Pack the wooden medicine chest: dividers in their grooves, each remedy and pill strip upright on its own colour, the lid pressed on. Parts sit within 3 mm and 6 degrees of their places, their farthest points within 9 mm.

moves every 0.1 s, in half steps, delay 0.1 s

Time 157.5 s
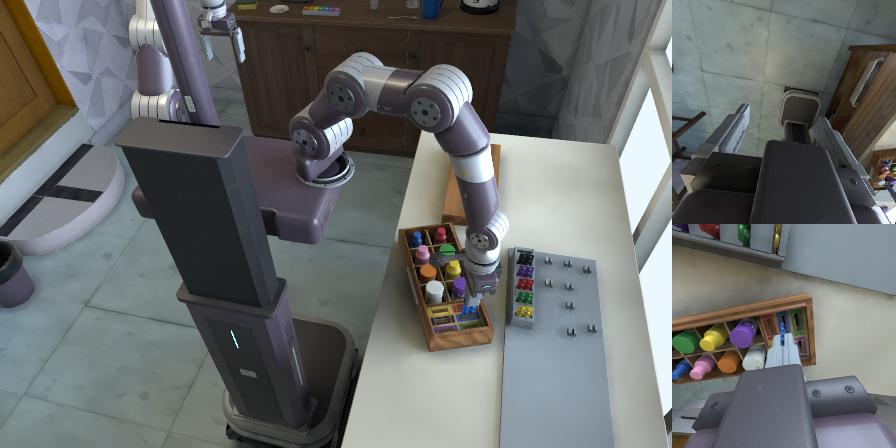C545 R560733414500600500513500401003e533614432 L404677599500600501597500475094e396587540

R498506500
R498508500
R498508500
R498508500
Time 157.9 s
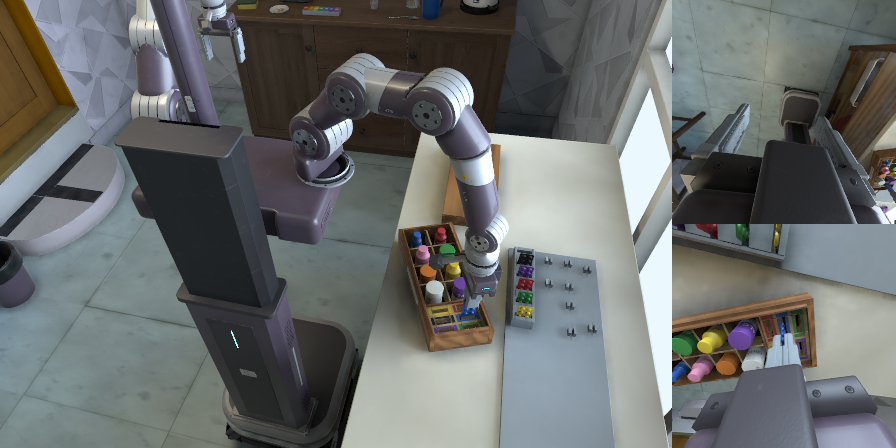C545 R559735414500600500513500401003e534615431 L405677599500600501597500475094e396587540

R498510500
R498510500
R498510500
R498508500
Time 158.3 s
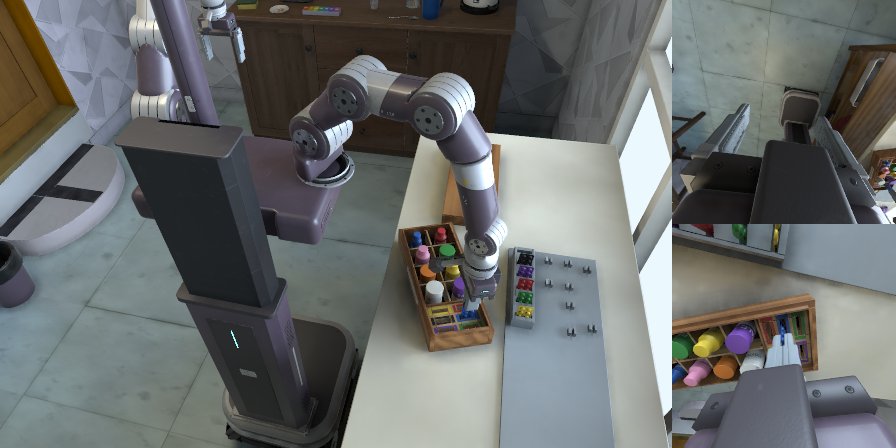C545 R559738414500600500513500401003e535618431 L404677599500600501597500475094e396587540

R498508500
R498510500
R498510500
R498508500
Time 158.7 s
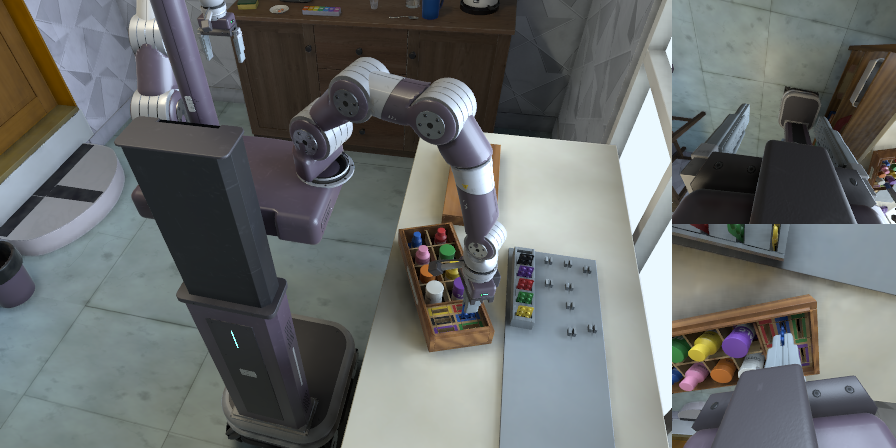C545 R559740414500600500513500401003e536620430 L404677599500600501597500475094e396587540

R498508500
R498510500
R498510500
R498508500
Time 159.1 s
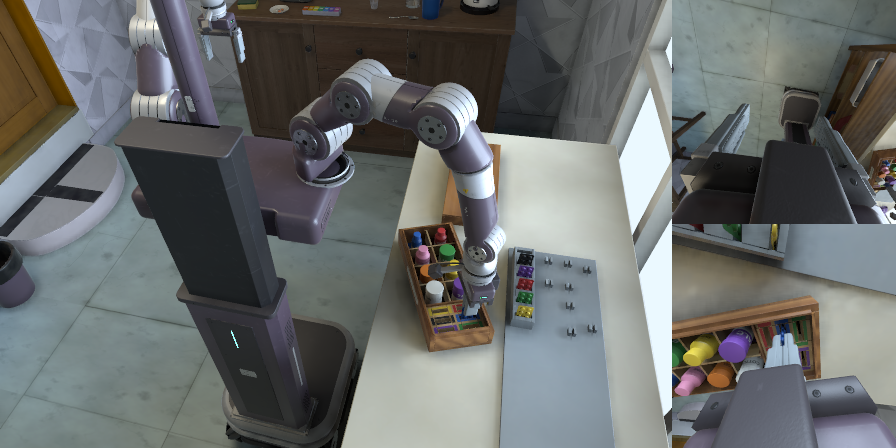C545 R560743414500600500513500401003e536622430 L404677599500600501597500475094e396587540

hold
hold
R498498500
hold
hold
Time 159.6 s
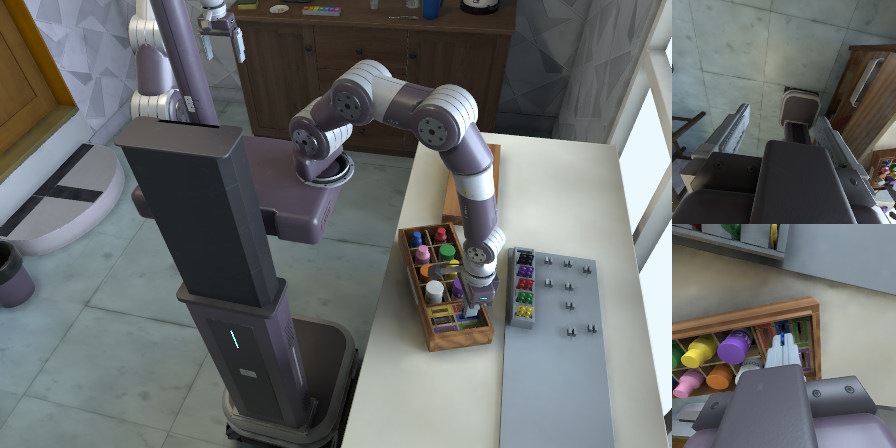C545 R560743414500600500513500401003e536622430 L404677599500600501597500475094e396587540

hold
R498498500500500500516
hold
hold
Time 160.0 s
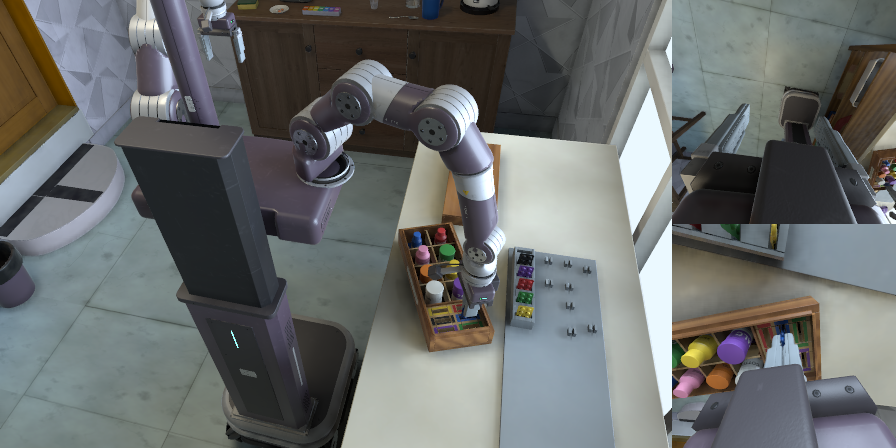C545 R560743414500600500513500401019e537622430 L404677599500600501597500475094e396587540

hold
R498494500
R498478500
R500460502
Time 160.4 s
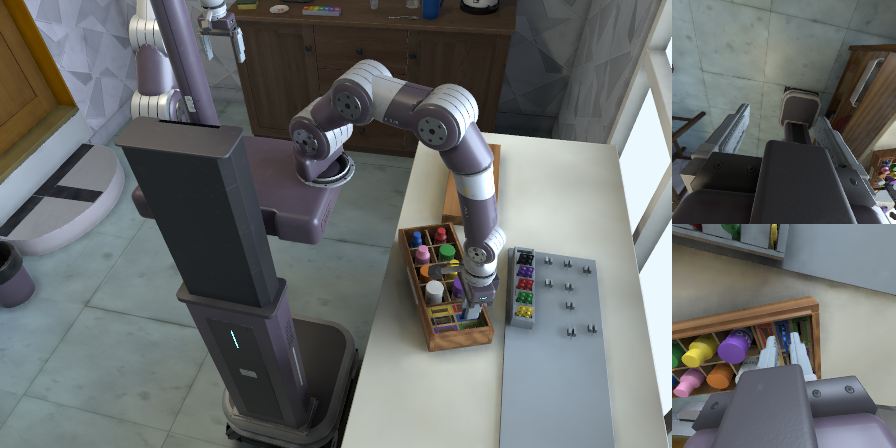C545 R560741414500600500513500401019e536620430 L405677599500600501597500475094e396587540

R506446510500502500500
R520442522500506500500
R544450540500512500500
R561460557502516502500
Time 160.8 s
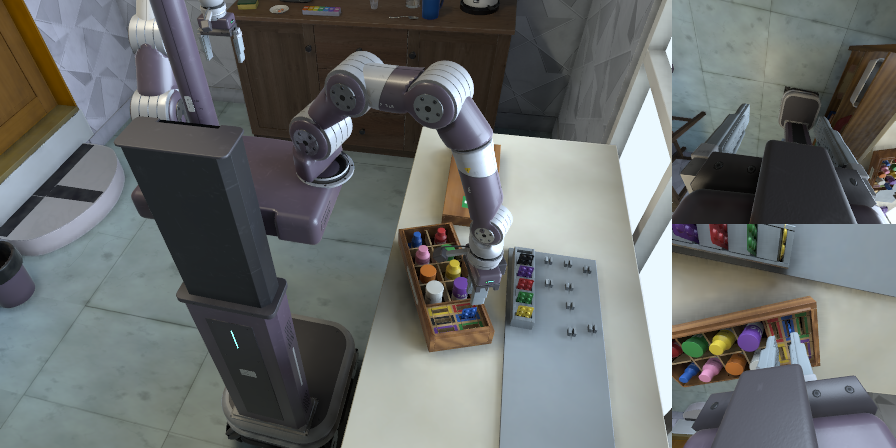C545 R565730419500600499508499400019e535612436 L404677599500600501597500475094e396587540

R569474565502518502500
R573486567500518500500
R575494569500520498500
R573500571502520498500
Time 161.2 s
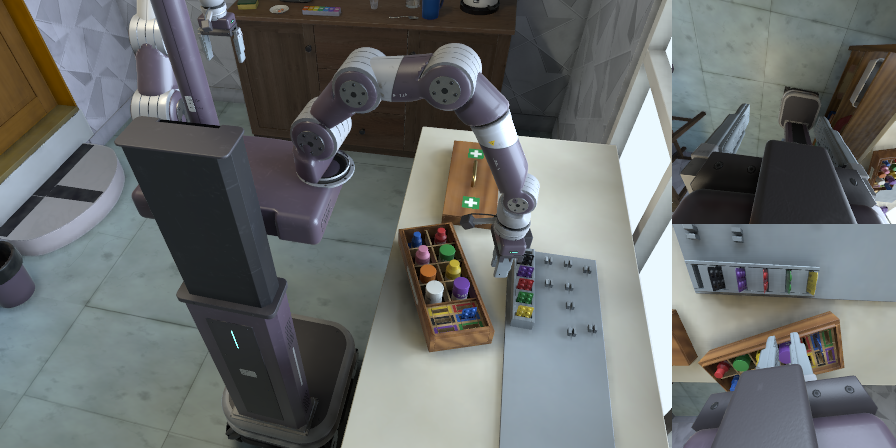C545 R581726434499600499494499400019e542613447 L405677599500600501597500475094e396587540

R573504571502520498500
R571510567502518498500
R563516559502518498500
R552522548500514498500
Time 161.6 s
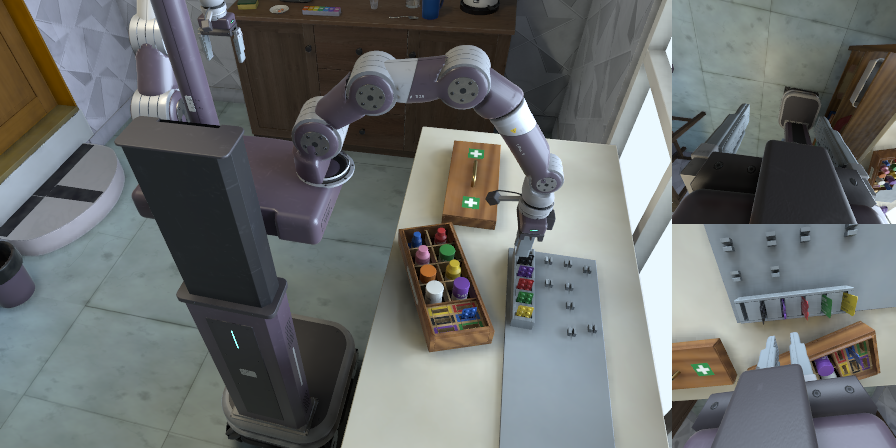C545 R595727447500600500481500402019e548618454 L405677599500600501597500475094e396587540

R532528530500508498500
R514528512502504498500
R502518502
R498506500
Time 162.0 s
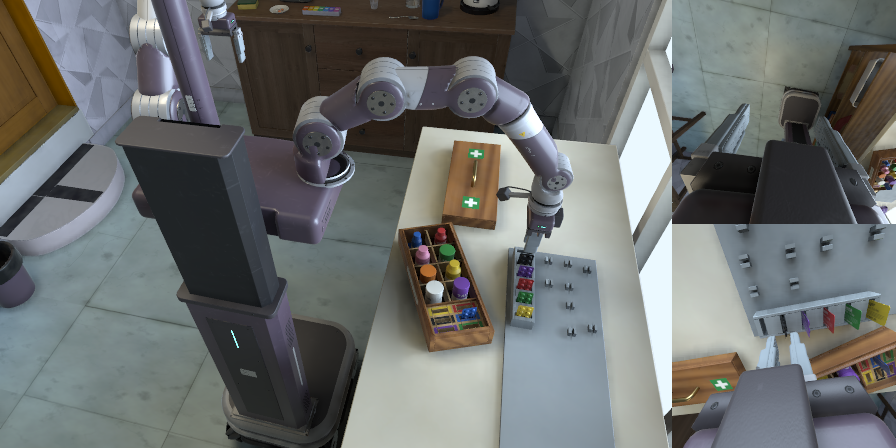C545 R601734453500600500476500403019e553626458 L405677599500600501597500475094e396587540

R498500498
hold
hold
hold
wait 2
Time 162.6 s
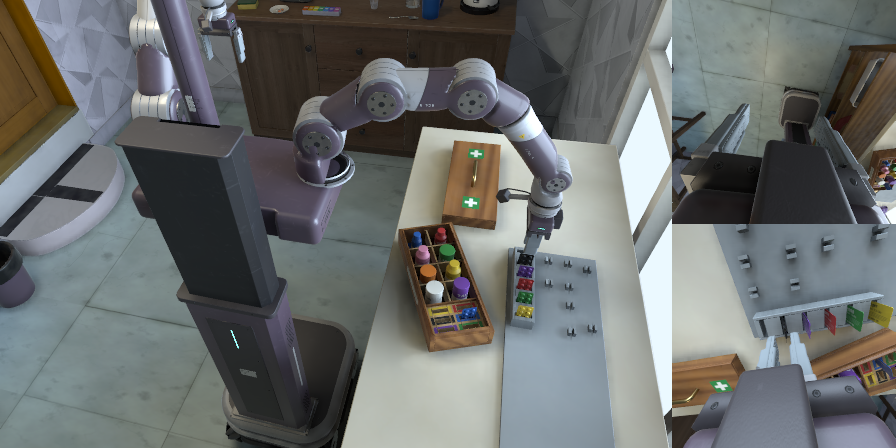C545 R601734452500600500476500403019e553627458 L405677599500600501597500475094e396587540

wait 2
R496514498
R496530498
R498534498
R500530498
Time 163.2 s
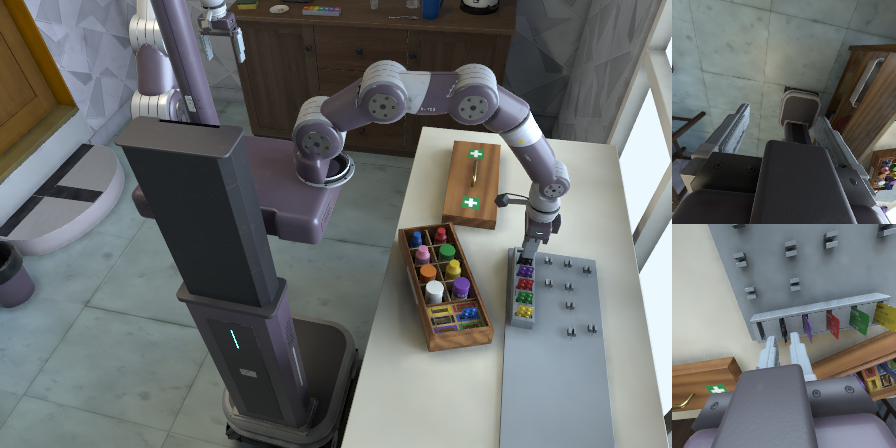C545 R601739452500600500476500403019e554631458 L405677599500600501597500475094e396587540

R496524500
R496516500
R498508500
hold
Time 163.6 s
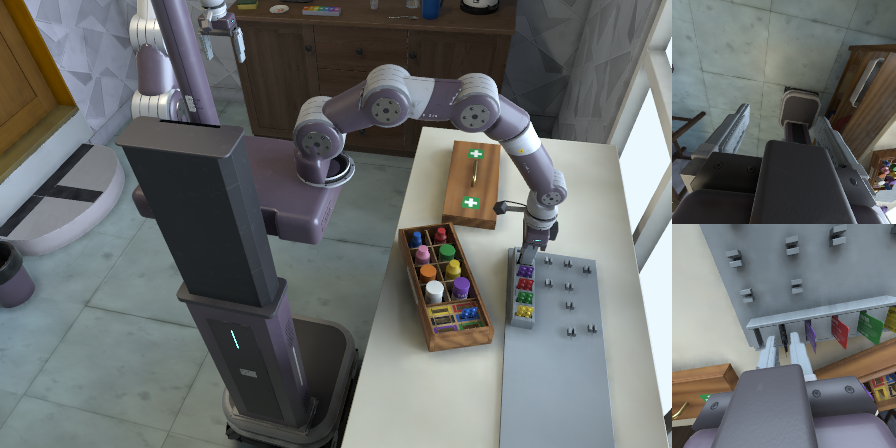C545 R601744452500600500476500403019e555634458 L405677599500600501597500475094e396587540

R498498498
hold
R498496498500500500486
hold
R498498500
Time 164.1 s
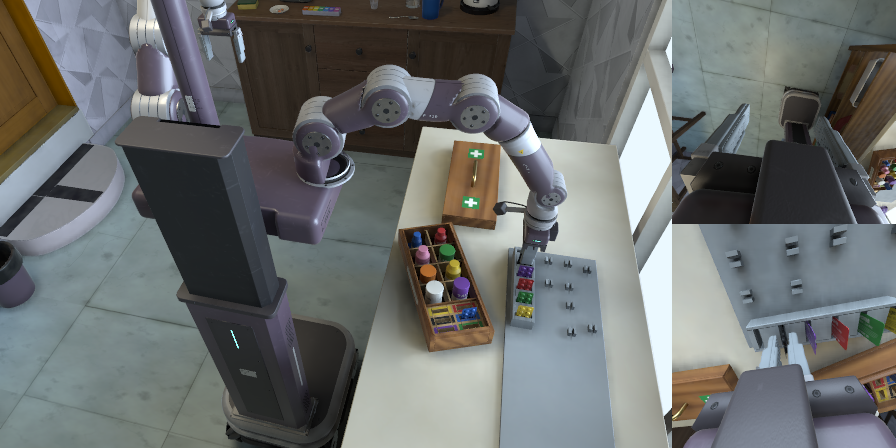C545 R601744452500600500476500403003e555634458 L405677599500600501597500475094e396587540

hold
R498496500
R498478498
R498460498
R498444498
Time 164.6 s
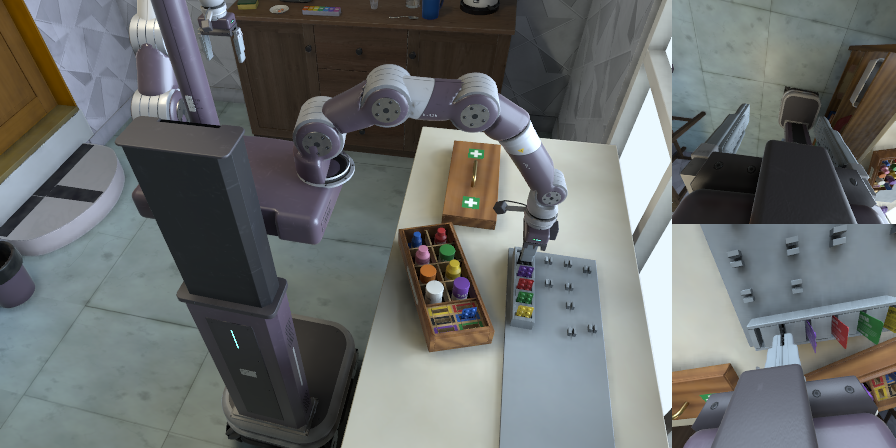C545 R601741452500600500476500403003e554631458 L405677599500600501597500475094e396587540

R494436498
R478428486500496500500
R460428472500492500500
R438442455500490502500
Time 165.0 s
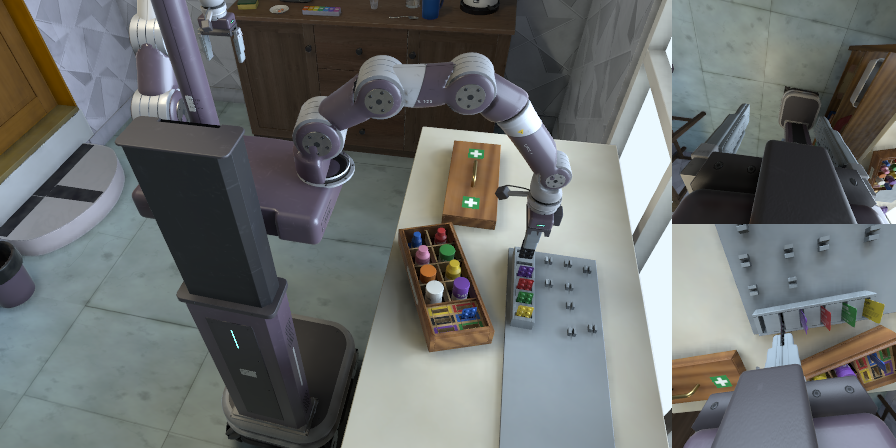C545 R598727450501600500478500403003e549618457 L405677600500600501597500475094e396587540

R421464441500486502500
R415482437500484502500
R413490437500484502500
R411494437500482502500
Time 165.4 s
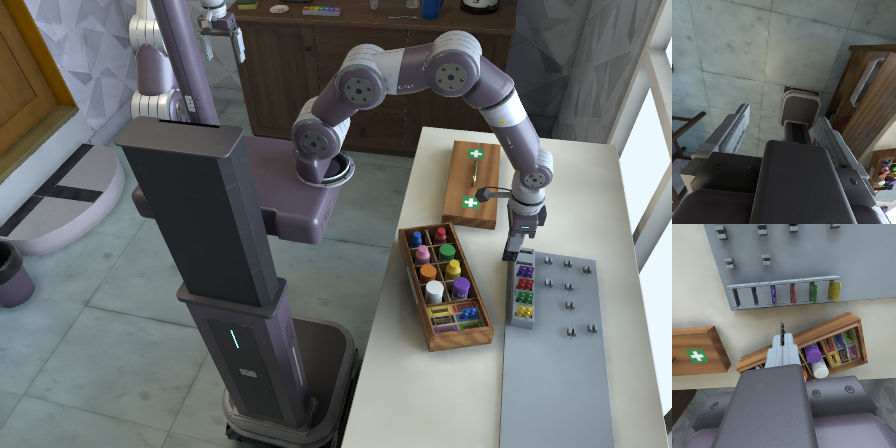C545 R582720438501600500488500401003e539607449 L404677599500600501597500475094e396587540

R411496435500482502500
R411500437500484502500
R411504437498484500500
R413508437498484500500
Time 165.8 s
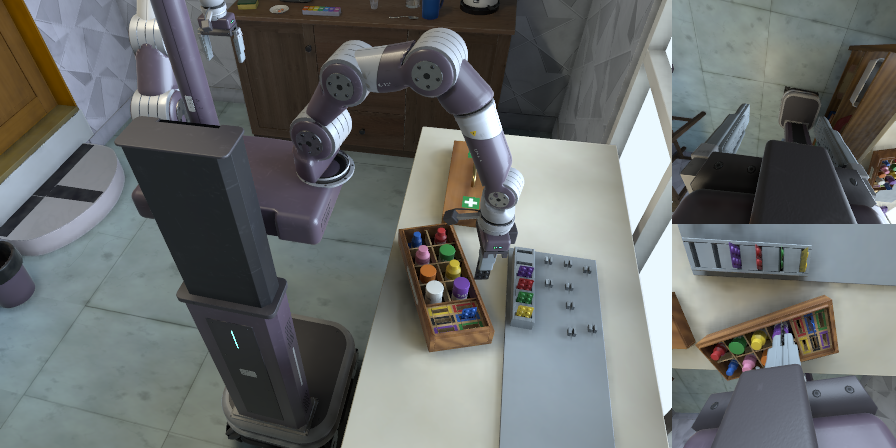C545 R563720425500600501501501400003e529603440 L405677599500600501597500475094e396587540

R417516439500484502500
R430532451500486502500
R450546466498490502500
R474548482
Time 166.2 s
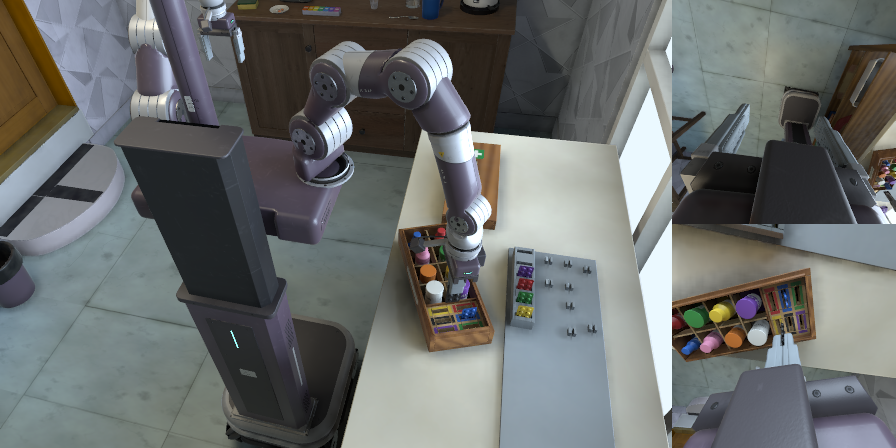C545 R547725413500600501512501401003e524606431 L404677599500600501597500475094e396587540

R490542496
R498526500
R498510500
hold
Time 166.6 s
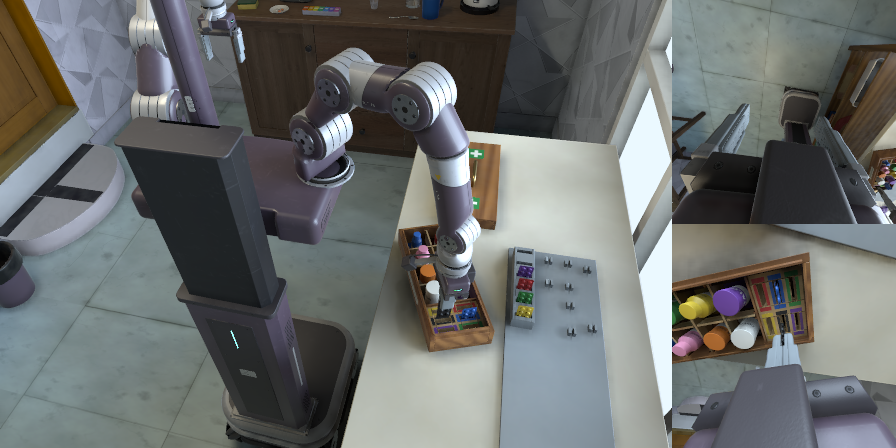C545 R545733412499600500513500401003e526611428 L405677599500600501597500475094e396587540

hold
hold
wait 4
R500500502
hold
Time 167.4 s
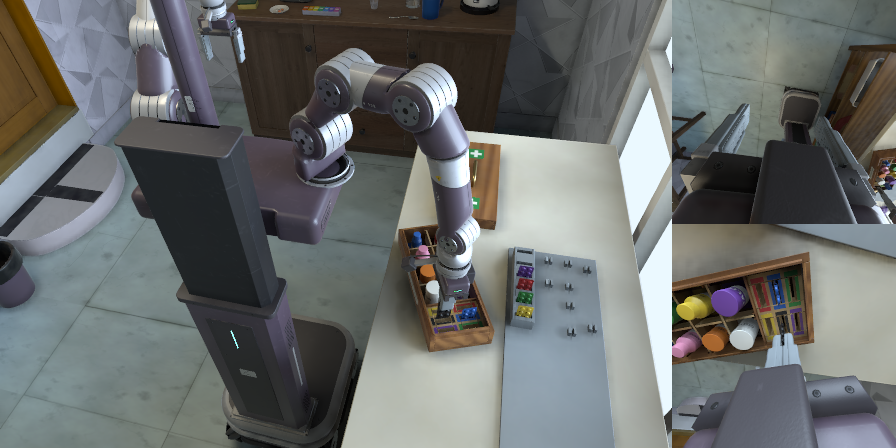C545 R545733412499600500513500401003e526611428 L404677599500600501597500475094e396587540

R498498500
hold
hold
R498502500500500498500
R498506500
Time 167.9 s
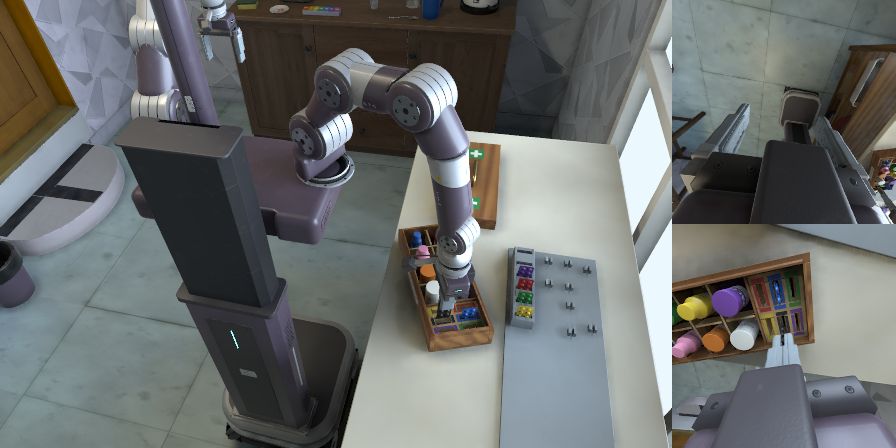C545 R545733412500600500513500401003e526611428 L404677599500600501597500475094e396587540

R496508500
R498510498
R498510500
R498510500
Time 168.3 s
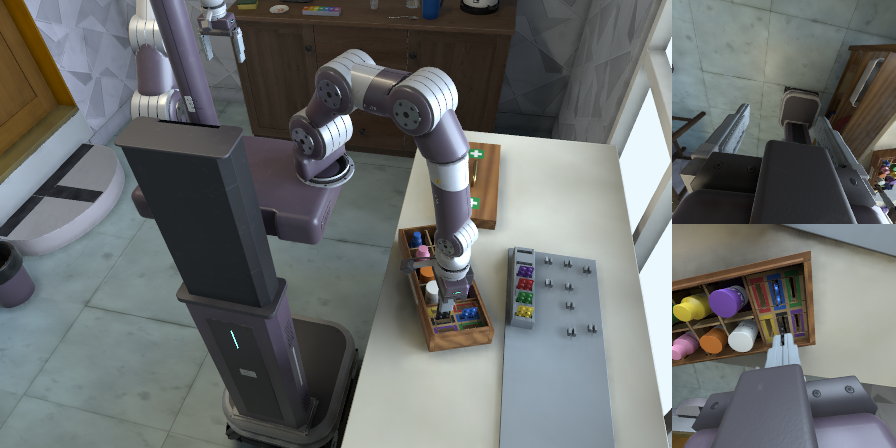C545 R545735412500600500513500401003e527613427 L404677599500600501597500475094e396587540

R500510500
R498510500
R498508500
R498508500
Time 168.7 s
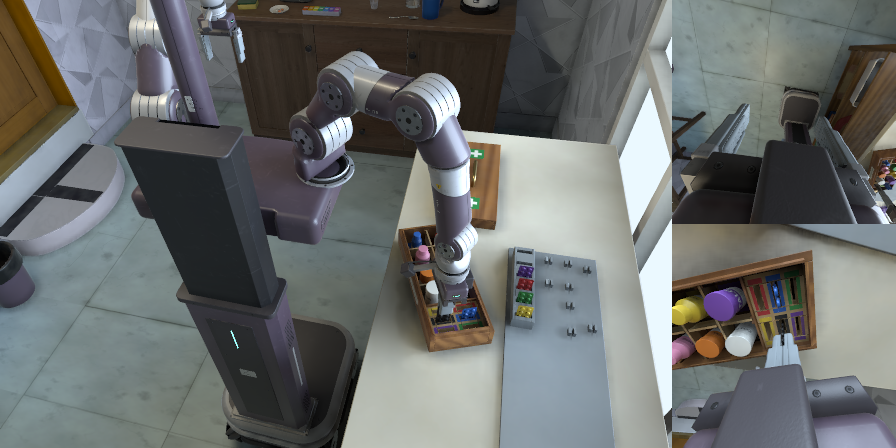C545 R545738412500600500513500401003e528615427 L404677599500600501597500475094e396587540

R498510500
R498510500
R498510500
R498510500
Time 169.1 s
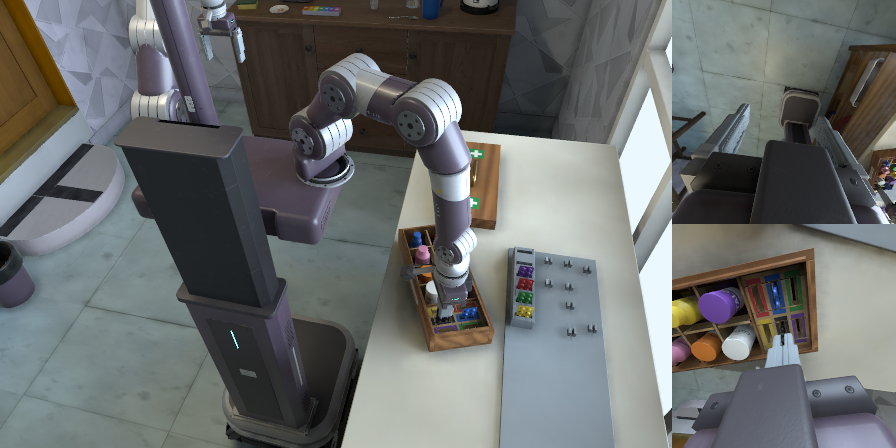C545 R545740412500600500513500401003e529617426 L404677599500600501597500475094e396587540

R498510500
R498508500
R498508500
R500506500
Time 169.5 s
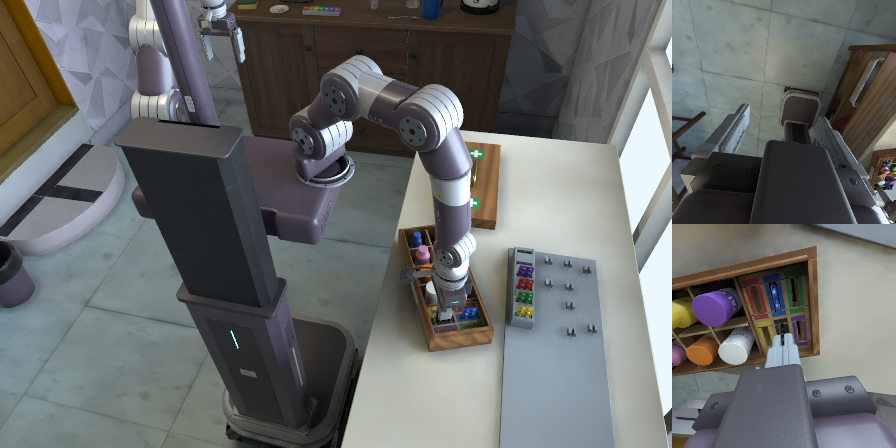C545 R545743412500600500513500401003e529619425 L404677599500600501597500475094e396587540

R498498500
hold
hold
hold
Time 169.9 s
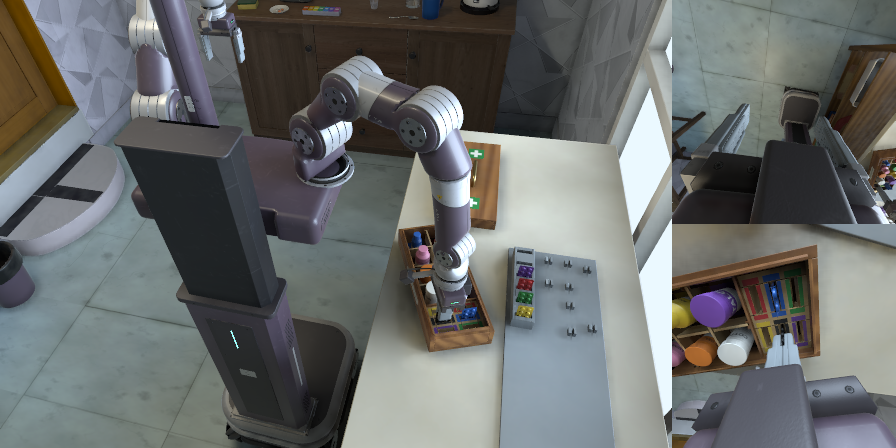C545 R545743412500600500513500401003e529619425 L404677599500600501597500475094e396587540

hold
R498498500500500500516
hold
hold
hold
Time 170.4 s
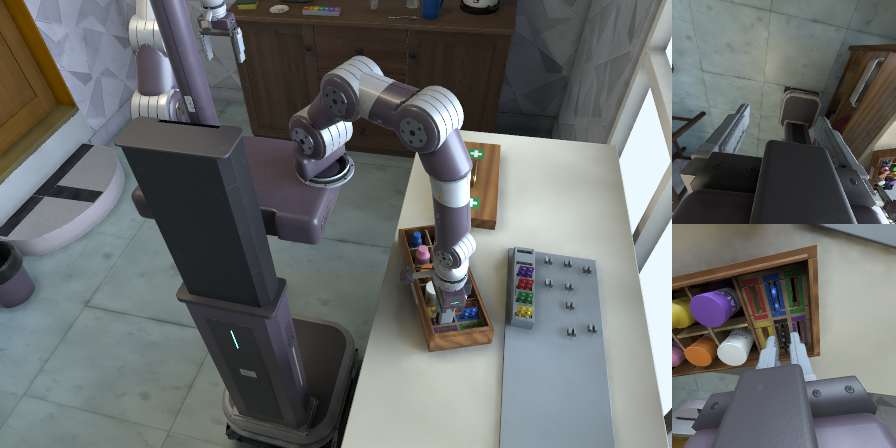C545 R545743412500600500513500401019e529619425 L404677599500600501597500475094e396587540

hold
R498484500
R500466500
R508450506500502500500
R520440514500504500500
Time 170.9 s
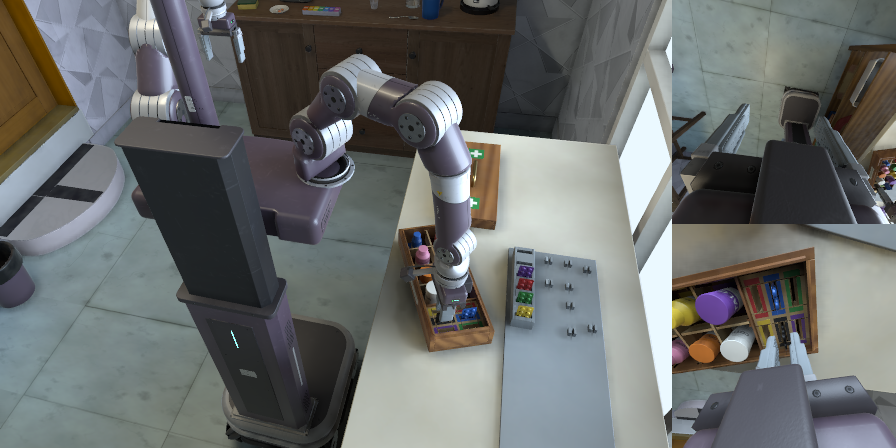C545 R545738412500600500513500401019e528614428 L405677599500600501597500475094e396587540

R546444528500510500500
R572458543500514500500
R586472549502518500500
R591484553502518500500
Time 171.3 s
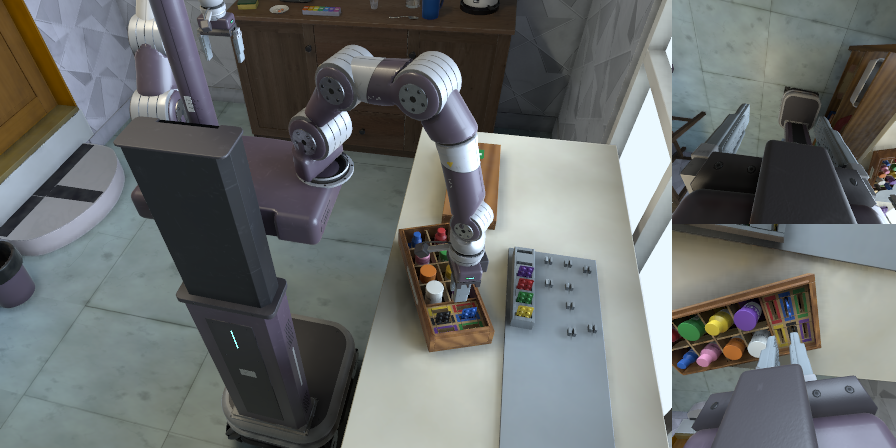C545 R557727419500600499504499400019e532608437 L404677599500600501597500475094e396587540

R593492555502518500500
R593498555502520500500
R593502555500520498500
R593506555500518498500
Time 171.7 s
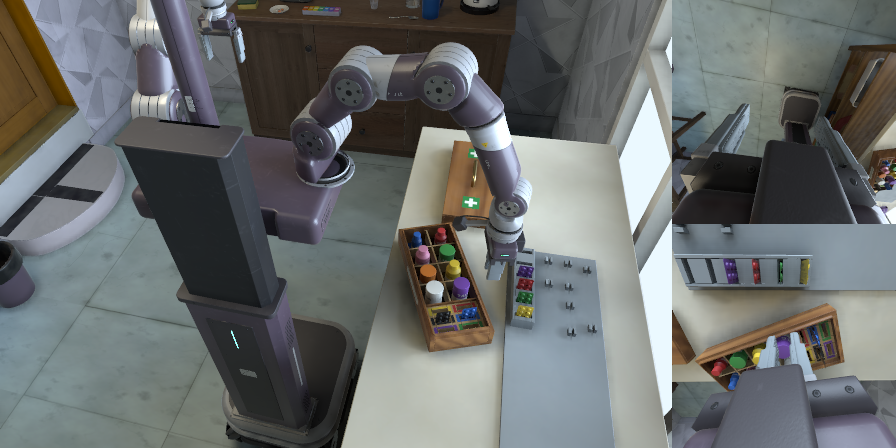C545 R578726431499600500490499401019e542613446 L405677599500600501597500475094e396587540

R588512551502516498500
R576518545502516498500
R554526533500512498500
R530530516500506498500
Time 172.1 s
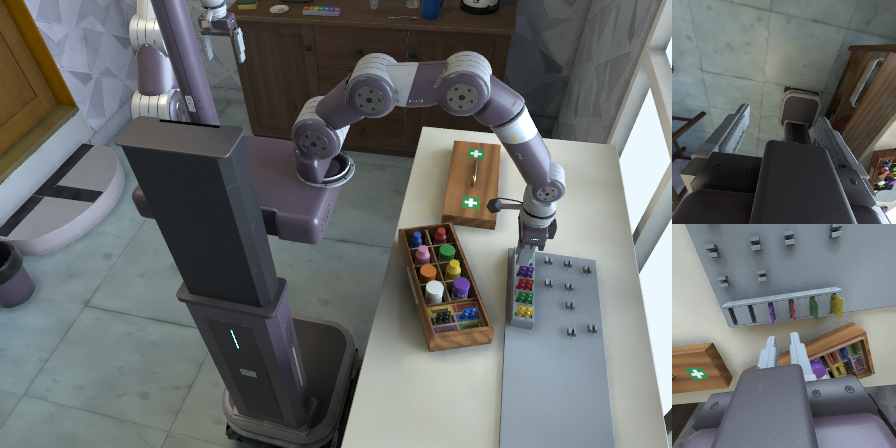C545 R596729441499600500477499403019e550623453 L405677599500600501597500475094e396587540

R512524506
R502512500
R498504500
hold
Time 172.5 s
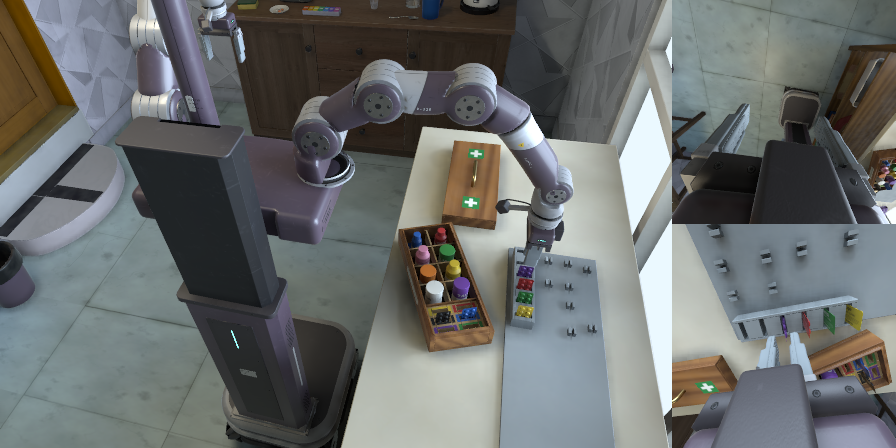C545 R599734443500600500476500403019e552626453 L404677599500600501597500475094e396587540

hold
R498516498
R498532496
R500534496
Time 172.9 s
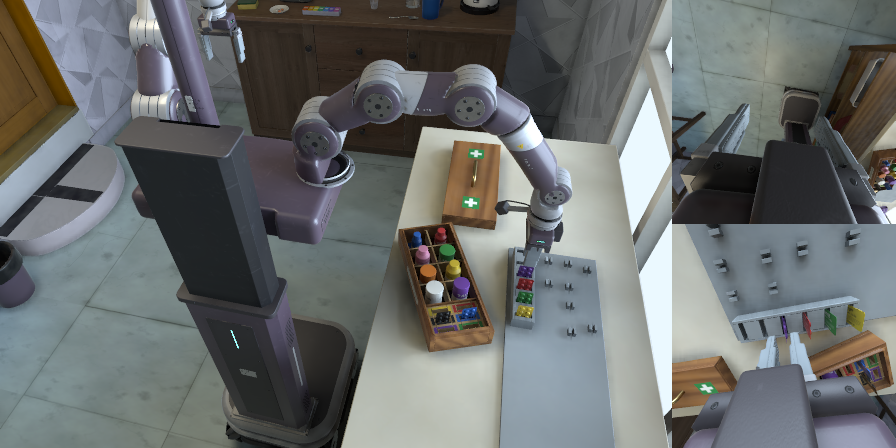C545 R598737443500600500476500403019e553629453 L404677599500600501597500475094e396587540

R500528498
R496522500
R498516500500502498500
R498508500
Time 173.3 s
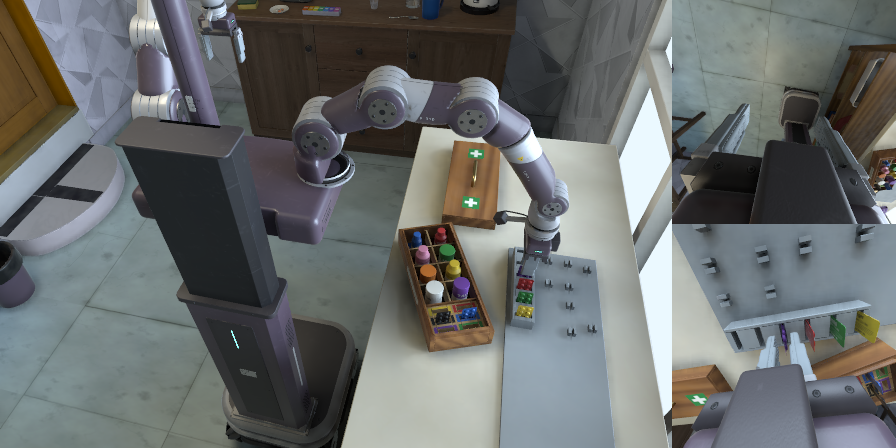C545 R599743443500600500476500403019e554634452 L405677599500600501597500475094e396587540

R498502498
hold
hold
hold
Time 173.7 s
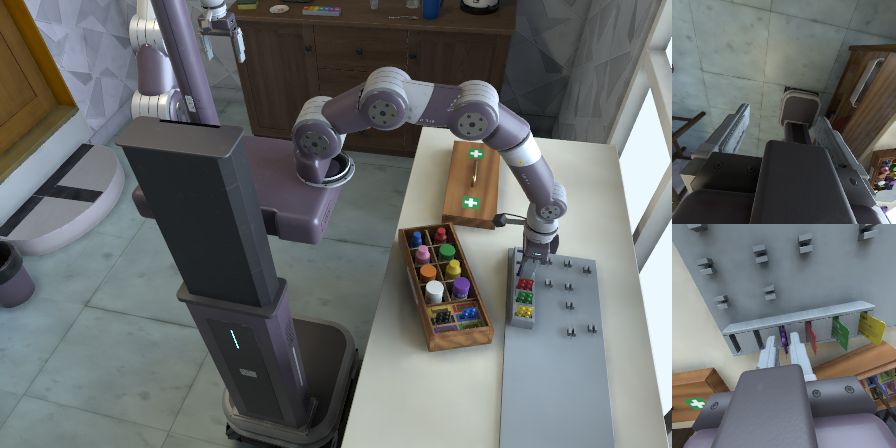C545 R599744443500600500475500403019e554634452 L405677599500600501597500475094e396587540

hold
R498496500500500500487
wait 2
R496498498500500500497
hold
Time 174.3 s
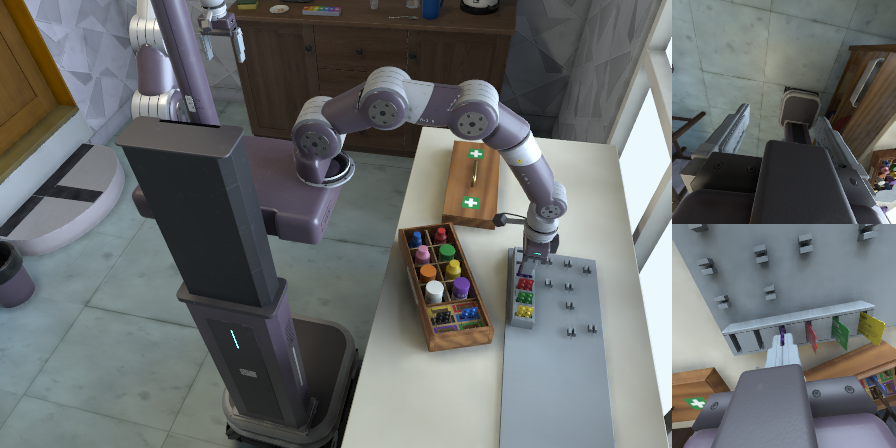C545 R599744443500600500475500403003e554634452 L405677599500600501597500475094e396587540

R498498500
R498488500500500500509
R498472500
R498456498
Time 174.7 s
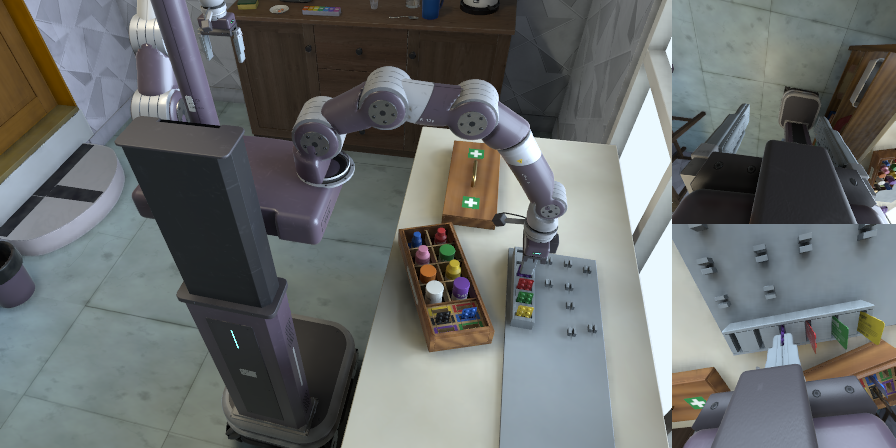C545 R599742443500600500475500403003e553632452 L405677599500600501597500475094e396587540

R498444498
R490436494500498500500
R474428482500494500500
R452434468502490500500
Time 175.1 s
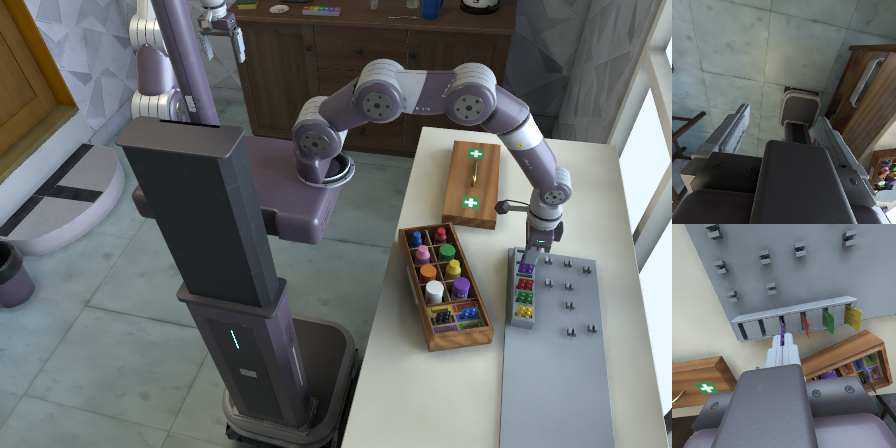C545 R597730442501600499476500403003e549620452 L405677599500600501597500475094e396587540

R432454453502486502500
R421472443500484502500
R417484441500484502500
R415490441500482502500
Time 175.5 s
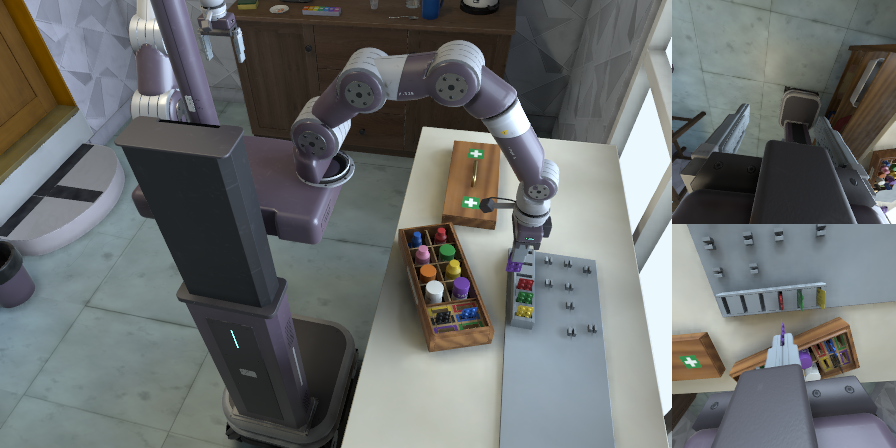C545 R583721432501600500487500401003e539609445 L404677599500600501597500475094e396587540

R415496439498482502500
R415500439498482500500
R415502441498482500500
R415506441500482502500
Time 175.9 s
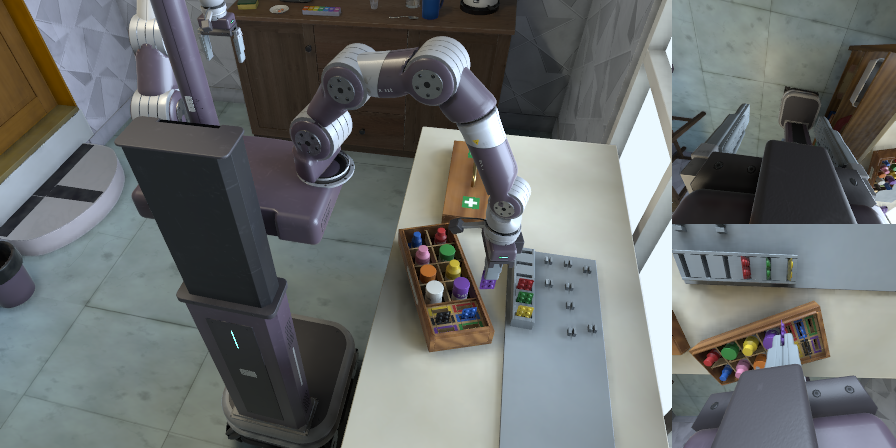C545 R565720419501600500500500400003e530605437 L405677599500600501597500475094e396587540

R415512441500484502500
R426524449498486500500
R448540464498490500500
R468546480498494502500
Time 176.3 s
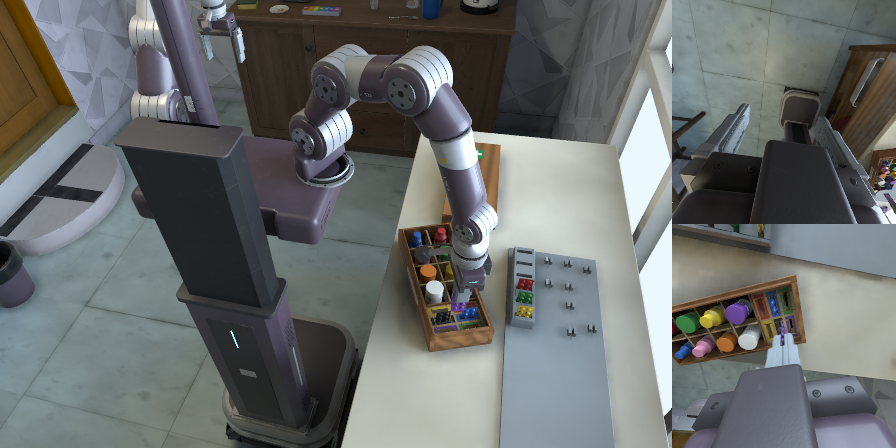C545 R549724407501600500511500401003e524607428 L404677599500600501597500475094e396587540

R486544492
R496532500500498500500
R498516500
R498504500
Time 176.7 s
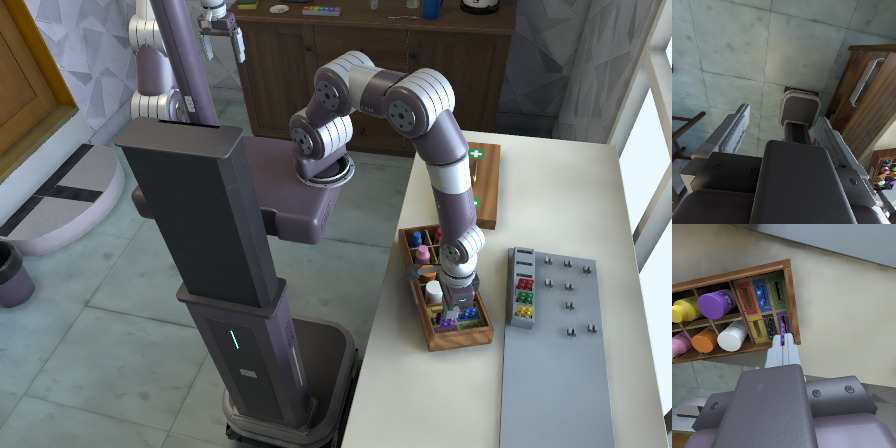C545 R546733405500600500514500401003e525612425 L405677599500600501597500475094e396587540

R498500500
hold
hold
hold
R500502500
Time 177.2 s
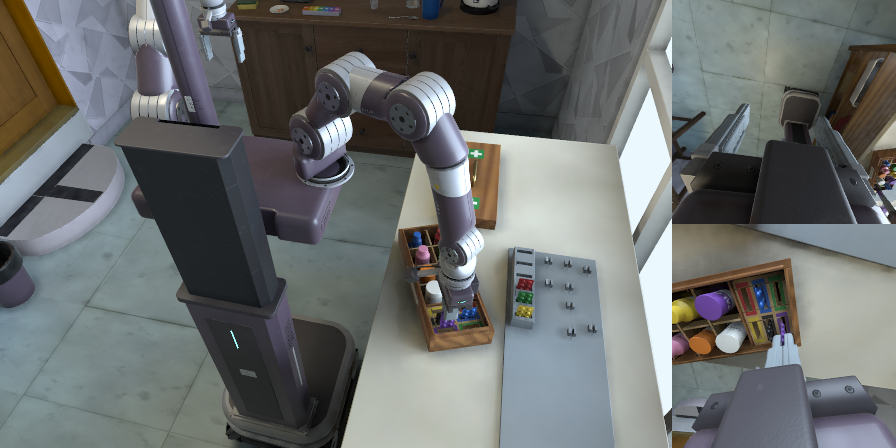C545 R546733405501600500514500401003e525613425 L404677599500600501597500475094e396587540

R500508500
R498510500502500500500
R498510500
R498510500
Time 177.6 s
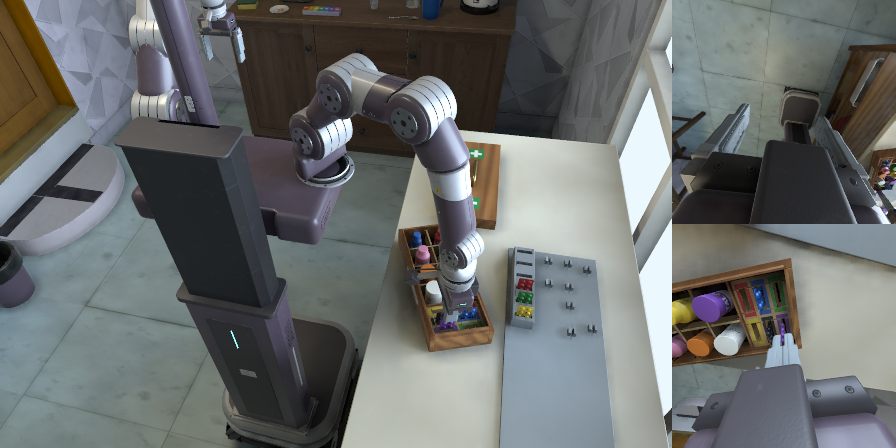C545 R546736405500600501514501401003e526615424 L404677599500600501597500475094e396587540

R498510500
R498508500
R498508500
R498510500
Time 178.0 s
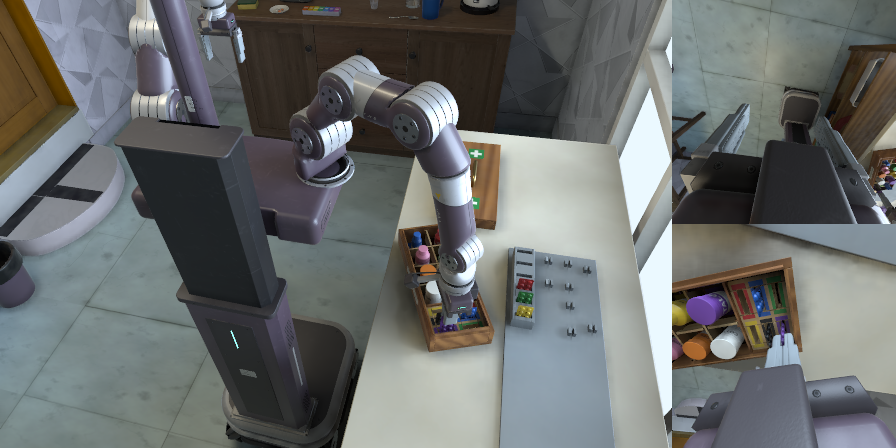C545 R546738405500600501514501401003e527616423 L404677599500600501597500475094e396587540

R498510500
R498510502
R498510502
R498508500
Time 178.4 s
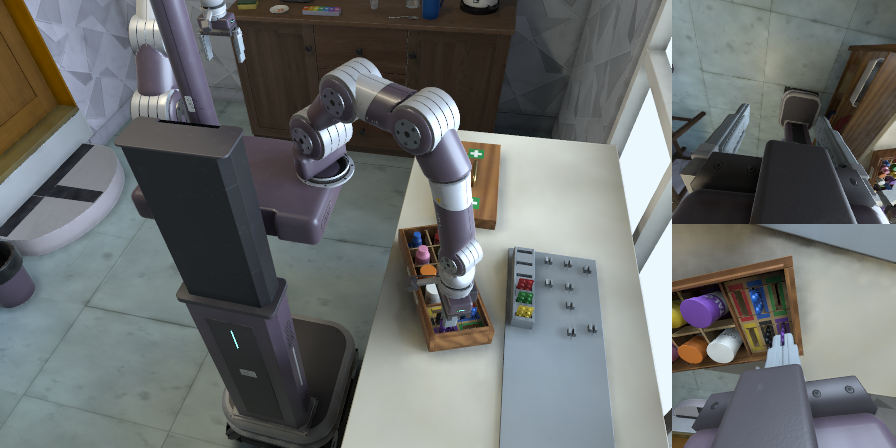C545 R546741405500600501514501401003e527619423 L404677599500600501597500475094e396587540

R498508500
R498510500
R498510500
R498508500
